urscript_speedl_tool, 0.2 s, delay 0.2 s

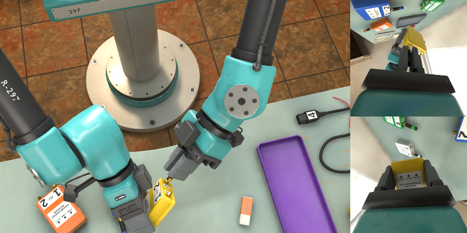R -62 739 95, 40 69 -60, -11 69 72, 65. L 3 698 172, -58 54 -61, 42 -44 -79, 8. Camera 883, 0 93 37, 100 0 0

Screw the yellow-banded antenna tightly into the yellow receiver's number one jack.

speedl(in_tool([0.000, 0.000, 0.000, 0.00, 0.00, 0.00]), a=5) # right
rq_move(107) # right
speedl(in_tool([-0.001, 0.003, 0.003, 0.00, 0.01, -1.96]), a=5) # left
rq_move(254) # left
